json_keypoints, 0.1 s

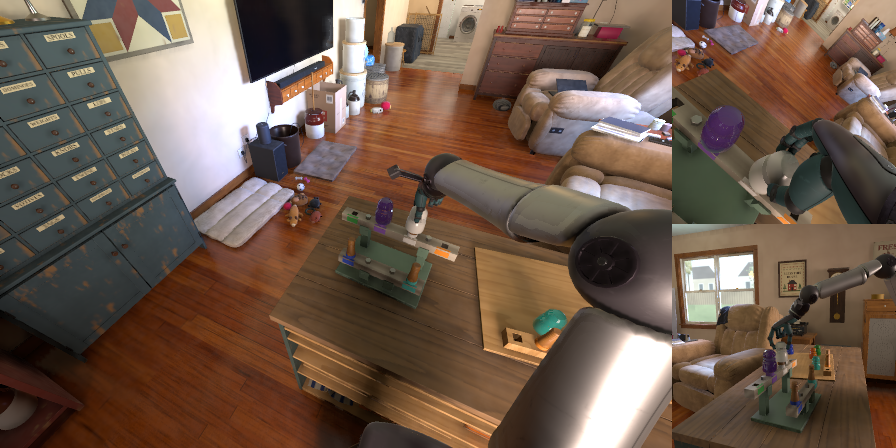R 638 207 235, -1 2 -100, 100 10 0, 40, tips 15 19 124, 24 73 125, 6 75 125, -9 40 60, -21 40 55. Base. Camera 18 189 735, 66 30 -69, 41 -91 0
{"arm": {"points": [638.8, 204.6, 355.5, 608.3, 204.4, 235.6, 667.8, 210.3, 235.4], "thumb": [14.8, 19.3, 124.4], "index": [24.4, 73.2, 125.3], "middle": [6.1, 74.9, 125.3], "ring": [-9.5, 40.1, 60.0], "little": [-21.0, 39.8, 54.6]}, "base": [0.0, 0.0, 0.000]}

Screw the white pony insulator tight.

{"arm": {"points": [637.4, 204.3, 355.5, 618.5, 216.7, 235.5, 658.2, 194.9, 235.5], "thumb": [17.8, 43.3, 118.4], "index": [22.4, 60.2, 122.3], "middle": [6.1, 60.8, 121.3], "ring": [-9.5, 40.3, 58.8], "little": [-21.0, 40.8, 52.6]}, "base": [-0.1, -0.1, 0.000]}
